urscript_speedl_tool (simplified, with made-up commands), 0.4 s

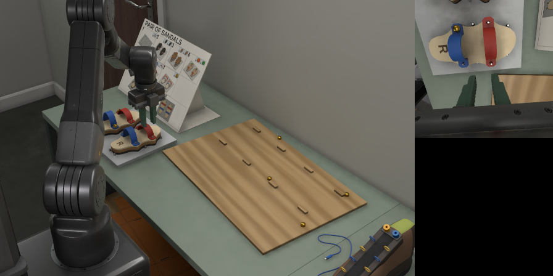R -199 954 1535, -1 100 1, 79 0 62, 25. Base. Camera 1071, 0 55 83, 100 1 0

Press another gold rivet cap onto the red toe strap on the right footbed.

speedl(in_tool([-0.245, 0.130, -0.001, -0.01, 0.00, 0.08]), a=5)
rq_move(197)
set_base([0.000, 0.000, 0.000])
